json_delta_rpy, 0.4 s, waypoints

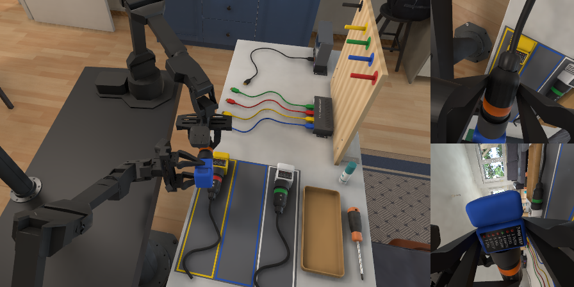R 324 43 158, 100 6 6, 7 -15 -99, 53. L 329 128 155, 5 -11 -99, 100 1 5, 38. Camera 399 -417 847, -5 63 -78, 100 8 0

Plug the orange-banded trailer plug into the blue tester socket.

{"right": {"position": {"x": -1.4, "y": 1.5, "z": -1.6}, "rotation": {"roll": 0.1, "pitch": 0.1, "yaw": 0.3}, "grip": 0.64}, "left": {"position": {"x": -0.7, "y": -1.2, "z": -0.9}, "rotation": {"roll": 0.1, "pitch": 0.1, "yaw": -0.1}, "grip": 0.42}}
